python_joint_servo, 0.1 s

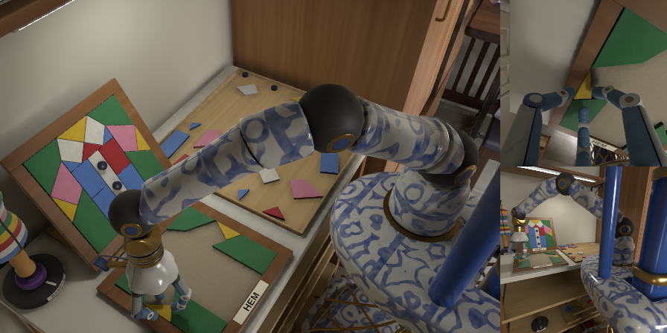R joints -67 49 -14 73 19 60 134, 328 503 43, -10 5 -99, 7 -100 -6, 31, tips 0 -24 146, 20 12 146, -20 12 146. Torso joints 527. Base. Camera -59 680 845, 46 -51 -73, -75 -66 -1
arm.servo_j([-1.171, 0.859, -0.238, 1.279, 0.337, 1.052, 2.333])
arm.gripper.move(0.031)
arm.move_thumb(0.000, -0.024, 0.146)
arm.move_index(0.020, 0.012, 0.146)
arm.move_middle(-0.020, 0.012, 0.146)
torso.move(0.527)
base.move(0.000, 0.000, 0.000)

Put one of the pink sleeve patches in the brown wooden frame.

arm.servo_j([-1.170, 0.847, -0.234, 1.291, 0.341, 1.051, 2.330])
arm.gripper.move(0.038)
arm.move_thumb(0.000, -0.030, 0.146)
arm.move_index(0.025, 0.015, 0.146)
arm.move_middle(-0.025, 0.015, 0.146)
